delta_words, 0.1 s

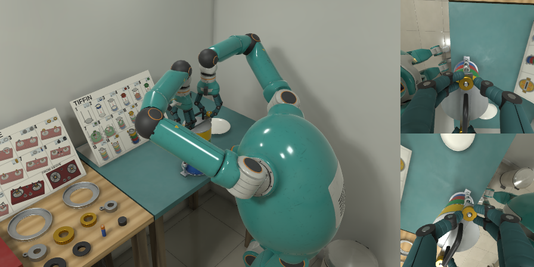R 34 840 1374, 2 100 1, 97 -1 -25, 16, tips 0 -15 144, 12 19 146, -12 17 146. L -65 840 1271, 0 100 1, -71 -1 71, 21, tips 0 20 144, 12 -13 144, -12 -22 146. Base. Camera 1945, 0 57 82, 100 0 0

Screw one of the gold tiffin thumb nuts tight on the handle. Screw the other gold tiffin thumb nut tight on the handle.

R right 0 cw 1 close 15t500529484i500476489m500476490 L right 3 down 1 away 3 tipaway 0 close 1t500503501i500500502m500511500 B500500500
